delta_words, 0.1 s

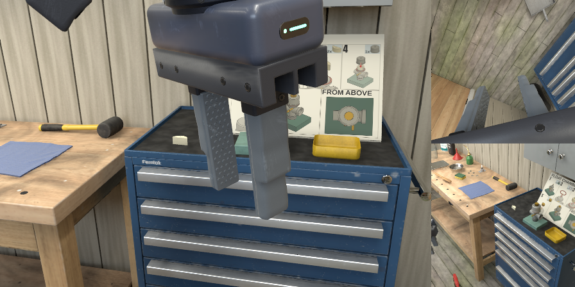R 18 119 249, 12 99 8, -56 0 83, 42. Base. Camera 366, -1 34 94, 100 2 0

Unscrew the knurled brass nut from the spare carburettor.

R near 1 tipaway 0 B515479544
